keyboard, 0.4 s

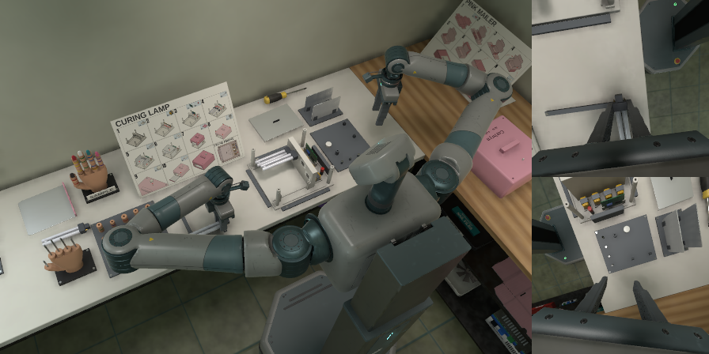R 457 1275 1163, 0 100 0, -4 0 100, 60. L -95 1440 797, 0 100 0, 47 0 -88, 31. Base. Camera 1464, 3 82 57, 100 -4 0

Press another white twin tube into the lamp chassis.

L> r10 s1 x31
